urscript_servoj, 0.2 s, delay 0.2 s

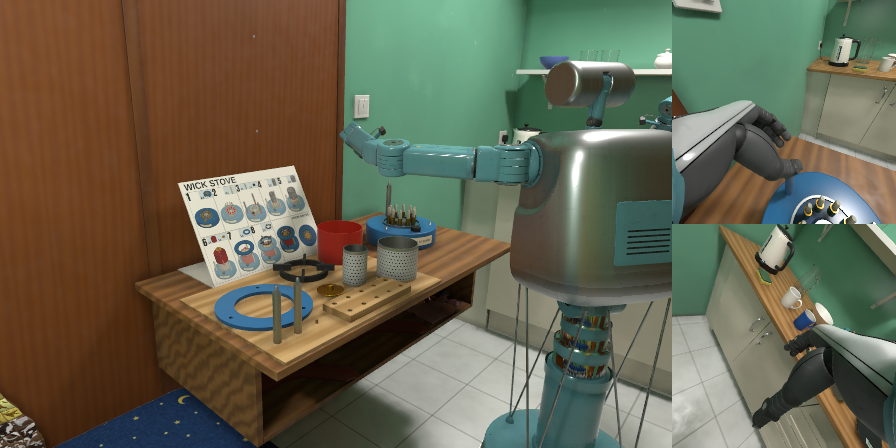R joints 73 99 -38 113 78 -84 44, 424 -521 283, 0 0 -100, 88 -48 0, 96, tips 15 -12 123, 21 106 124, 4 106 125. L joints 97 61 -77 58 128 -69 -7, 604 387 229, -13 -63 -76, -98 20 0, 33, tips 16 -23 124, 21 -71 125, 4 -70 125. Torso joints 242. Base. Camera -1010 933 538, 94 -21 -29, -21 -98 2
servoj([1.2664, 1.7236, -0.6591, 1.9745, 1.3545, -1.4705, 0.7656]) # right
rq_move(0) # right
set_thumb([0.015, -0.012, 0.123]) # right
set_index([0.021, 0.106, 0.124]) # right
set_middle([0.004, 0.106, 0.125]) # right
servoj([1.6907, 1.0698, -1.3380, 1.0040, 2.2308, -1.2078, -0.1275]) # left
rq_move(168) # left
set_thumb([0.016, -0.023, 0.124]) # left
set_index([0.021, -0.071, 0.125]) # left
set_middle([0.004, -0.070, 0.125]) # left
set_torso([0.242])
set_base([0.000, 0.000, 0.0000])

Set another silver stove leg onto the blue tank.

servoj([1.7180, 1.0639, -1.3284, 0.9960, 2.2162, -1.2353, -0.1046]) # left
set_thumb([0.015, -0.023, 0.124]) # left
set_base([0.000, 0.000, 0.0002])
